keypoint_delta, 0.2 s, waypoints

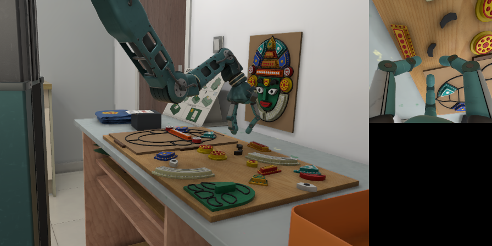R 195 222 1112, 0 100 0, -97 0 25, 41, tips 0 -29 152, 25 14 152, -25 14 152. Base. Camera 302, 1 18 98, 100 -3 0

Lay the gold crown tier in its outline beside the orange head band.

R563513493492500485514501514t500501500i500500500m500500500 B500500500
